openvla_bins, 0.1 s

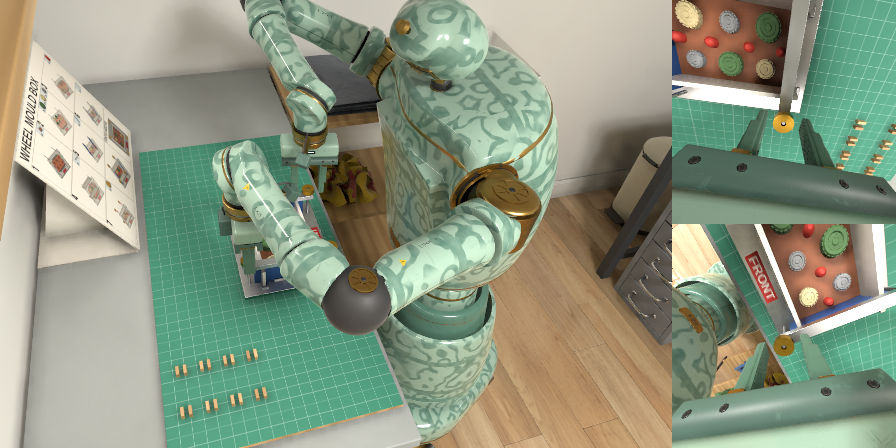R -59 -80 1172, -6 71 70, -99 4 -12, 42. L -161 61 1022, -6 71 70, 20 70 -69, 42. Base. Camera 867, 6 -71 -70

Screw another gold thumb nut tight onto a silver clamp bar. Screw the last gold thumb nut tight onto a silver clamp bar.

128 128 128 131 96 96 98 128 128 128 131 96 96 98 128 128 128
